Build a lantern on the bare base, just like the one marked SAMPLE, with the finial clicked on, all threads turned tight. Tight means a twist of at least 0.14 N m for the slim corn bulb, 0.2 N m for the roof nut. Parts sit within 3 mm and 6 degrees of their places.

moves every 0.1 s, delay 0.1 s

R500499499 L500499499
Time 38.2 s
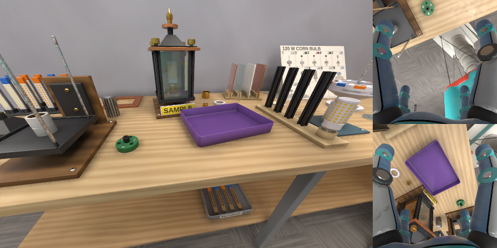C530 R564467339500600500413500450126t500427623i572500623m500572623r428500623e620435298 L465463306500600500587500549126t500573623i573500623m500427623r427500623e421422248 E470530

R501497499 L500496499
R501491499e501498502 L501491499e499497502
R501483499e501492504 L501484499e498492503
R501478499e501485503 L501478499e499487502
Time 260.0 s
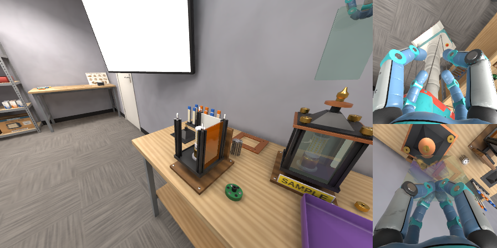C524 R598470347501600501444499583002t500493622i507500623m500508623r492500622e625447286 L408495253500600499457501590035t500524623i524500623m500475623r476500623e358460203 E484524

R448507507501510500500t501529475m502459457e481493517
R448511506501510501500t501529475m502459457e480497518
R449512504501510501500t501529475i459500453m502459457e479501519
R448512502500510500500t501529475m502459457e476502520
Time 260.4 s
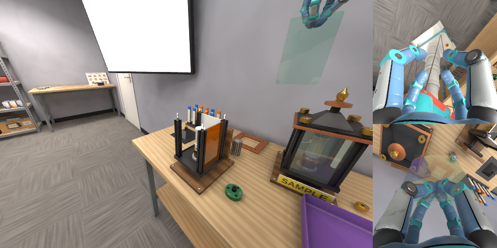C524 R578475350501600502456498590002t500493622i507500623m500508623r492500622e616446295 L408495253500600499457501590035t500524623i524500623m500475623r476500623e358460203 E484524

R447512501500510500500t501529475m502459457e474502520
R448511500501510500500t501529475m502459457e473503519
R449511499501510501500t501529475m502459457e471502518
R448512498501510501500t501529475m502459457e468502517
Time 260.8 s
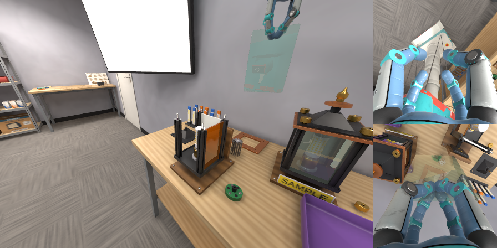C524 R551482351502600503472498596002t500493622i507500623m500508623r492500622e604447303 L408495253500600499457501590035t500524623i524500623m500475623r476500623e358460203 E484524

R448511496501509500500t501529475m502459457e466502516
R447511494501509500500t501529476m502459458e464503515
R448511493501509501500t501529476m502459458e463503513
R449512492501509501500t501529476m502459458e463503510
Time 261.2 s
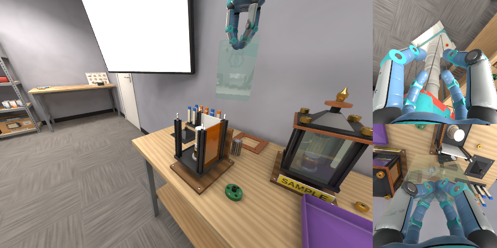C524 R528488349502600503486497599002t500493622i507500623m500508623r492500622e588448310 L408495253500600499457501590035t500524623i524500623m500475623r476500623e358460203 E484524

R449511491501509500500t501529476m502459458e460503508
R449510490500509500500t501529476m502459458e458503506
R458510492500508501500t501529476m502459458
R470510494501505501500t501529476m502459458
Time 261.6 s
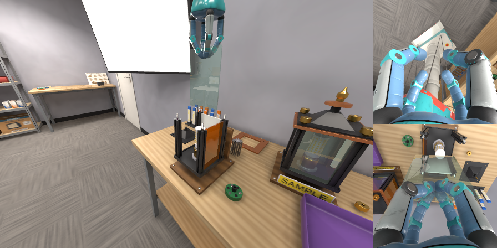C524 R506493346503600503500497600002t500493622i507500623m500508623r492500622e571450313 L408495253500600499457501590035t500524623i524500623m500475623r476500623e358460203 E484524

R484507496501503500500t501529476m502459458
Rt501529476m502459458
Rt501529476m502459458
Rt501529476m502459458
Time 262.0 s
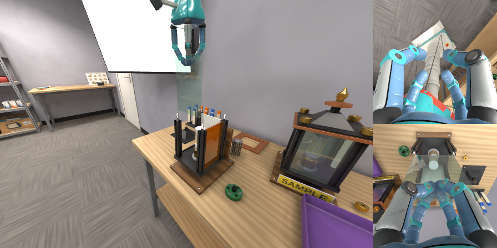C524 R502496345503600504503496600002t500493622i507500623m500508623r492500622e567451313 L408495253500600499457501590035t500524623i524500623m500475623r476500623e358460203 E484524

Rt502529476m502459458
R501504499500499501500t502529476i459500452m502459458
R503512499t502529476m503459458
R504516499500500501500t502529476m503459458
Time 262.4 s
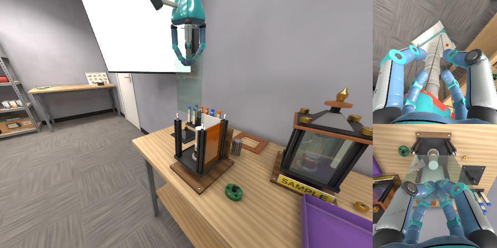C524 R502499345502600504502496600002t500493622i507500623m500508623r492500622e568452314 L408495253500600499457501590035t500524623i524500623m500475623r476500623e358460203 E484524

R503516499500501502500t502529476m503459458
R502512499t502529476m503459458
R501506499t502529476m503459458
R501504499t502529476m503459458
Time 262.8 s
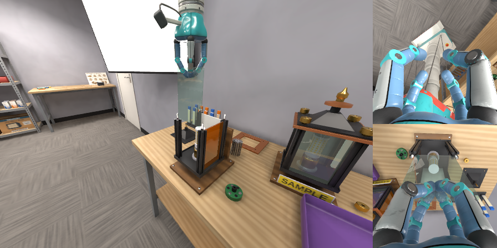C524 R503505345500600504503496600002t500493622i507500623m500508623r492500622e570456314 L408495253500600499457501590035t500524623i524500623m500475623r476500623e358460203 E484524

R500504499t502529476m503459458
R500502499t502529476m503459458
Rt502529476m503459458
Rt502529476m503459458
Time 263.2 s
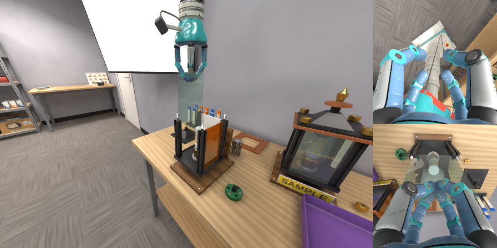C524 R503507345500600504503496600002t500493622i507500623m500508623r492500622e570456315 L408495253500600499457501590035t500524623i524500623m500475623r476500623e358460203 E484524

Rt502529476m503459458
R500498499t502529476m503459458
R500508499t502529476m503459458
R500520499t502529476m503459457
R500531499t502529476m503459457e501514502
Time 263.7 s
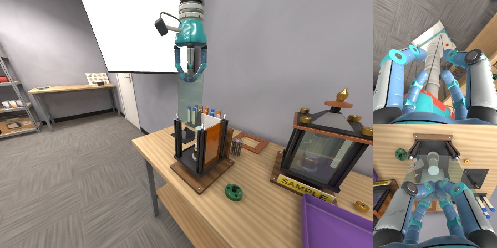C524 R503510345500600504503496600002t500493622i507500623m500508623r492500622e570459315 L408495253500600499457501590035t500524623i524500623m500475623r476500623e358460203 E484524

R500537499t502529476i459500451m503460458e501516502
R500539499t502529476m503460458
R501541498t502529476m503460458
R501540499t502529476m503460458
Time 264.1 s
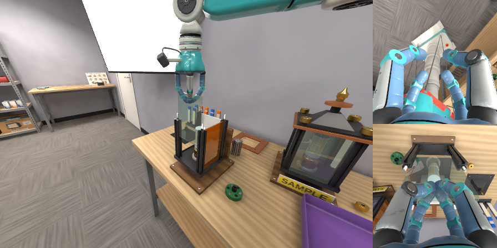C524 R503529345500600504503496600002t500493622i507500623m500508623r492500622e570467316 L408495253500600499457501590035t500524623i524500623m500475623r476500623e358460203 E484524

R500539499t502529476m503460458
R500532499t502528476m503460458
R500525499t502528476m503460458
R500517499t502528476m503460458
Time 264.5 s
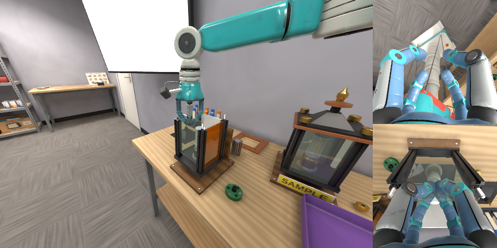C524 R503543344500600504502496600002t500493622i507500623m500508623r492500622e569476316 L408495253500600499457501590035t500524623i524500623m500475623r476500623e358460203 E484524

R501510499t502528476m503460458
R500504499t502528477m503460458
Rt502528477m503460458
Rt502528477m503460458r536500461
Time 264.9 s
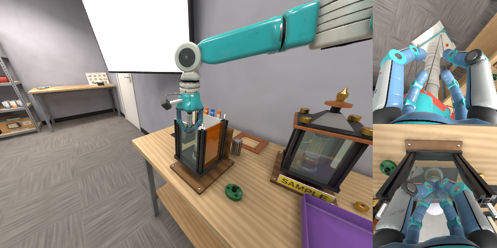C524 R503548344500600504502496600002t500493622i507500623m500508623r492500622e569478316 L408495253500600499457501590035t500524623i524500623m500475623r476500623e358460203 E484524

Rt502528477m503460458
R501500499t502525481i462500460m503463465r533500468
Rt501511493i480500487m502482489r517500489
Rt500499500i501500500m500501500r499500500
Rt500498500i502500500m500502500r498500500
Rt500497500i503500500m500503500r497500500
Rt500497500i503500500m500503500r497500500
Rt500497500i503500500m500503500r497500500
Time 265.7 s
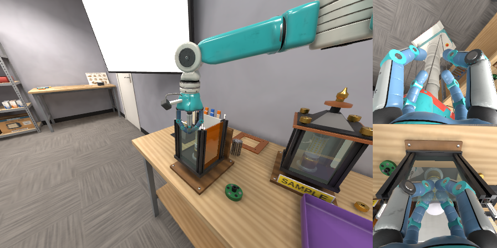C524 R503548344500600504502496600010t500489623i511500623m500512624r488500622e569478316 L408495253500600499457501590035t500524623i524500623m500475623r476500623e358460203 E484524

Ri503500500
Rt500498500i503500500m500503500
R500496500t500492500i509500500m500508500r493500501
R500493500i508500500
R500483499m500505500e500489501
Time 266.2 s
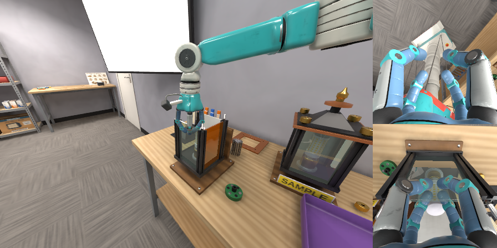C524 R503547344500600504502496600023t500482623i518500623m500518623r483500623e569478316 L408495253500600499457501590035t500524623i524500623m500475623r476500623e358460203 E484524

R502472498r497500500e503481501
R513465496500502500500
R527464493500506500500r499500500
R540473490500510500500
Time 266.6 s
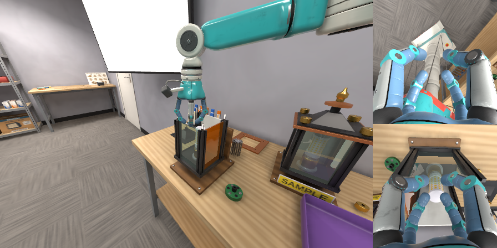C524 R509534343500600504507496600027t500480623i521500623m500520624r480500623e577469316 L408495253500600499457501590035t500524623i524500623m500475623r476500623e358460203 E484524

R548485489500514500500
R550493488499515501500
R552496488499515501500
R551496488500514500500
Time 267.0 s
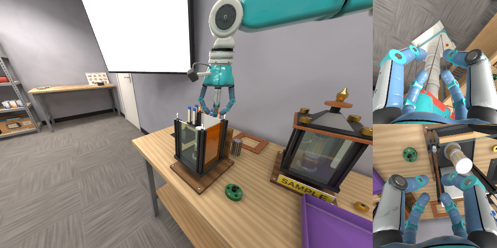C524 R531529338500600504528497596027t500480623i521500623m500520624r480500623e598465310 L408495253500600499457501590035t500524623i524500623m500475623r476500623e358460203 E484524

R551495487500514500500e544489477
R551495487499514500500e542488474
R552496488499514500500
R552497488499514500500
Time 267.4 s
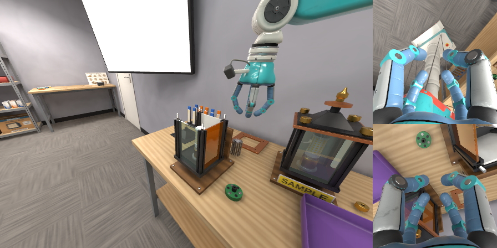C524 R554528333500600503548497588027t500480623i521500623m500520624r480500623e617461299 L408495253500600499457501590035t500524623i524500623m500475623r476500623e358460203 E484524

R552496488499514500500
R551495488500514500500
R551496488500514500500
R551496488500514500500
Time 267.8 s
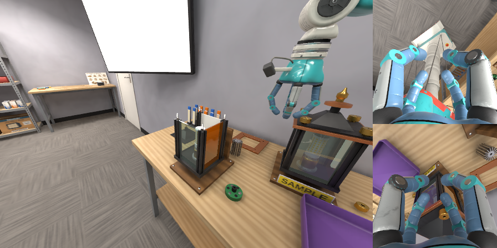C524 R576527327501600503566498575027t500480623i521500623m500520624r480500623e632457282 L408495253500600499457501590035t500524623i524500623m500475623r476500623e358460203 E484524

R552496488499515501500
R552496488499514501500
R551496488500514500500
R551497488500514500500
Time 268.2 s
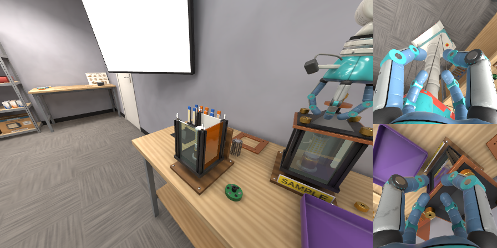C524 R596526323500600502579499561027t500480623i521500623m500520624r480500623e640451264 L408495253500600499457501590035t500524623i524500623m500475623r476500623e358460203 E484524

R551499488499514500500
R550501488499513500500
R551504488500512500500
R550508488500513500500e503497479
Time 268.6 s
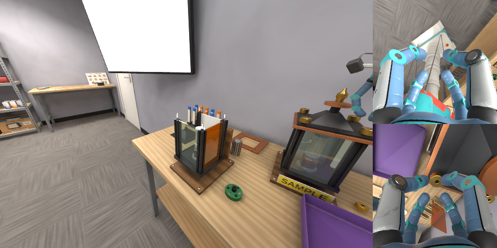C524 R619526318500600501590499543027t500480623i521500623m500520624r480500623e642447251 L408495253500600499457501590035t500524623i524500623m500475623r476500623e358460203 E484524

R549512488500514500500
R549514489500514500500
R549516489499514500500
R549516489500514500500
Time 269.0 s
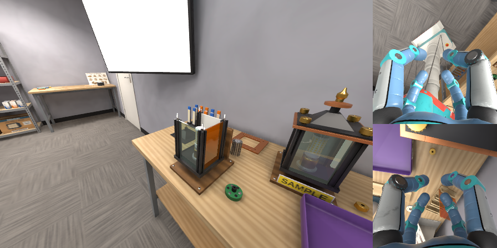C524 R644533312500600501598500520027t500480623i521500623m500520624r480500623e642446246 L408495253500600499457501590035t500524623i524500623m500475623r476500623e358460203 E484524

R548516489500513500500
R548516489500513500500
R548516490500513500500
R548516489500513500500
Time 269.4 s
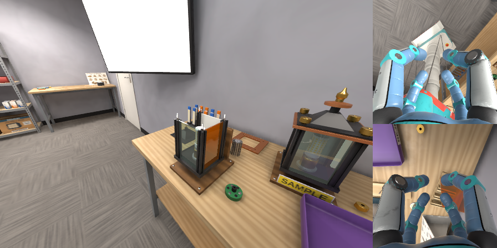C524 R666541307500600501600500500027t500480623i521500623m500520624r480500623e643448249 L408495253500600499457501590035t500524623i524500623m500475623r476500623e358460203 E484524

R548516489500513500500
R548517489500513500500
R546517489499513500500
R540513491500511499500
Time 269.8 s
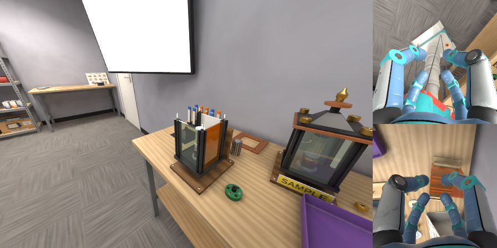C524 R684548302499600500598501482027t500480623i521500623m500520624r480500623e643456259 L408495253500600499457501590035t500524623i524500623m500475623r476500623e358460203 E484524

R531509494501509499500
R518505496
R506501498500502500500
hold
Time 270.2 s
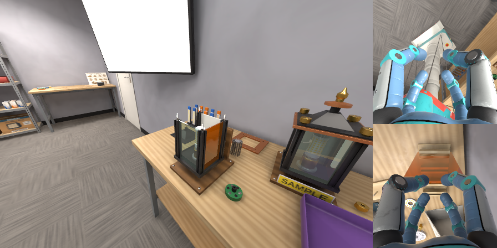C524 R696551300500600500596500471027t500480623i521500623m500520624r480500623e642463264 L408495253500600499457501590035t500524623i524500623m500475623r476500623e358460203 E484524

R500499500
hold
Rt500502500i497500500m500497499r502500500
R499507499t500504500i495500500m500494499r505500500
R497516498500501500500i495500500m500494500
